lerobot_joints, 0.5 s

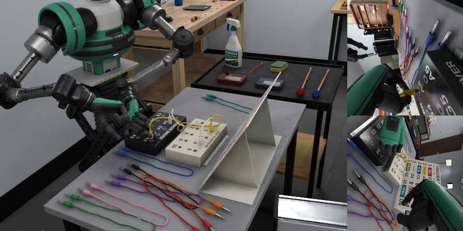R joints -6 58 17 111 93 -67 -90, 457 -349 988, 57 -4 -82, 8 100 0, 8, tips 15 30 124, 16 63 125, 6 44 74, -10 40 66, -21 39 60. L joints 69 0 -112 99 -2 -78 36, 391 -162 877, 75 27 -60, -34 94 -1, 0, tips 13 -37 124, 16 -58 125, 6 -44 65, -10 -41 57, -21 -41 52. Torso joints 312. Base. Camera 1230 -990 1550, -58 67 -46, 78 63 -7
{"right_j1.pos": -6.1, "right_j2.pos": 58.2, "right_j3.pos": 16.6, "right_j4.pos": 110.9, "right_j5.pos": 92.7, "right_j6.pos": -66.6, "right_j7.pos": -89.9, "right_grip.pos": 9, "right_thumb_x.pos": 14.9, "right_thumb_y.pos": 30.1, "right_thumb_z.pos": 124.4, "right_index_x.pos": 15.7, "right_index_y.pos": 63.0, "right_index_z.pos": 125.1, "right_middle_x.pos": 6.3, "right_middle_y.pos": 43.7, "right_middle_z.pos": 74.2, "right_ring_x.pos": -10.1, "right_ring_y.pos": 40.0, "right_ring_z.pos": 66.2, "right_little_x.pos": -21.3, "right_little_y.pos": 39.0, "right_little_z.pos": 59.9, "left_j1.pos": 69.5, "left_j2.pos": -0.1, "left_j3.pos": -111.6, "left_j4.pos": 99.4, "left_j5.pos": -1.8, "left_j6.pos": -78.0, "left_j7.pos": 36.3, "left_grip.pos": 0, "left_thumb_x.pos": 13.3, "left_thumb_y.pos": -36.8, "left_thumb_z.pos": 123.8, "left_index_x.pos": 15.8, "left_index_y.pos": -58.3, "left_index_z.pos": 125.1, "left_middle_x.pos": 6.3, "left_middle_y.pos": -43.7, "left_middle_z.pos": 65.2, "left_ring_x.pos": -9.6, "left_ring_y.pos": -40.8, "left_ring_z.pos": 57.3, "left_little_x.pos": -21.3, "left_little_y.pos": -40.5, "left_little_z.pos": 52.4, "t1.pos": 312.4, "forward.pos": 0.0, "left.pos": 0.0, "turn_left.pos": 0.0}

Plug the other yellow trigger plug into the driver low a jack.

{"right_j1.pos": -5.8, "right_j2.pos": 58.3, "right_j3.pos": 16.4, "right_j4.pos": 110.6, "right_j5.pos": 92.8, "right_j6.pos": -66.6, "right_j7.pos": -90.0, "right_grip.pos": 8, "right_thumb_x.pos": 15.2, "right_thumb_y.pos": 30.7, "right_thumb_z.pos": 124.1, "right_index_x.pos": 15.5, "right_index_y.pos": 63.5, "right_index_z.pos": 125.1, "right_middle_x.pos": 5.5, "right_middle_y.pos": 43.7, "right_middle_z.pos": 74.2, "right_ring_x.pos": -10.4, "right_ring_y.pos": 40.2, "right_ring_z.pos": 65.6, "right_little_x.pos": -21.0, "right_little_y.pos": 39.0, "right_little_z.pos": 60.3, "left_j1.pos": 67.9, "left_j2.pos": -0.4, "left_j3.pos": -112.8, "left_j4.pos": 97.1, "left_j5.pos": -3.0, "left_j6.pos": -76.5, "left_j7.pos": 37.1, "left_grip.pos": 0, "left_thumb_x.pos": 19.9, "left_thumb_y.pos": -73.3, "left_thumb_z.pos": 104.2, "left_index_x.pos": 23.3, "left_index_y.pos": -22.6, "left_index_z.pos": 104.3, "left_middle_x.pos": 6.3, "left_middle_y.pos": -44.7, "left_middle_z.pos": 62.7, "left_ring_x.pos": -10.2, "left_ring_y.pos": -43.3, "left_ring_z.pos": 55.8, "left_little_x.pos": -21.3, "left_little_y.pos": -41.5, "left_little_z.pos": 50.7, "t1.pos": 312.1, "forward.pos": 0.0, "left.pos": 0.1, "turn_left.pos": 0.0}
